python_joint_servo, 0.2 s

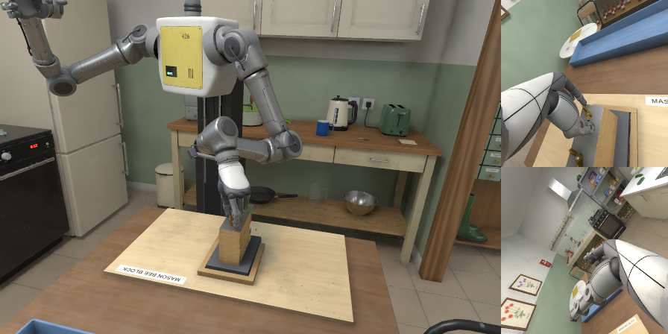R joints 43 44 -1 119 -106 61 -79, 556 -82 1474, 5 100 -3, 98 -6 -18, 104, tips 9 -10 133, 25 112 135, 7 113 135, -11 113 131. L joints -9 29 -6 122 -7 -99 70, 418 476 950, -5 0 -100, -49 -87 2, 25, tips 14 -22 134, 17 -79 135, 7 -48 71, -11 -45 63. Torso joints 901. Camera 1005 912 1370, -78 -51 -35, -56 83 4
right.servo_j([0.755, 0.765, -0.012, 2.082, -1.853, 1.069, -1.386])
right.gripper.move(0.104)
right.move_thumb(0.009, -0.010, 0.133)
right.move_index(0.025, 0.112, 0.135)
right.move_middle(0.007, 0.113, 0.135)
right.move_ring(-0.011, 0.113, 0.131)
left.servo_j([-0.159, 0.513, -0.111, 2.136, -0.115, -1.724, 1.220])
left.gripper.move(0.025)
left.move_thumb(0.014, -0.022, 0.134)
left.move_index(0.017, -0.079, 0.135)
left.move_middle(0.007, -0.048, 0.071)
left.move_ring(-0.011, -0.045, 0.063)
torso.move(0.901)

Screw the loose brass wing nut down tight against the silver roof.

right.servo_j([0.755, 0.765, -0.011, 2.084, -1.853, 1.070, -1.385])
left.servo_j([-0.202, 0.511, -0.096, 2.162, -0.128, -1.683, 1.228])
left.move_thumb(0.013, -0.022, 0.134)
left.move_middle(0.007, -0.047, 0.078)
left.move_ring(-0.011, -0.043, 0.069)
